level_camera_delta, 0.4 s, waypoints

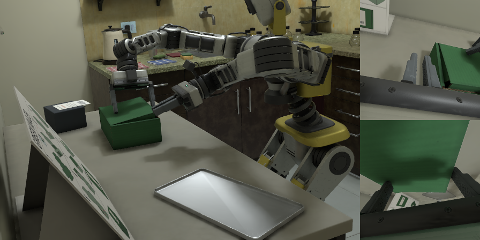R -168 354 1294, 14 81 -57, 95 6 31, 110. L -87 329 1160, -90 34 -27, -29 -1 96, 12. Base. Camera 447, -2 30 95, 100 7 0

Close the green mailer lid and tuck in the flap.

R502510500505500491500 L499500500500500500500 B500500500
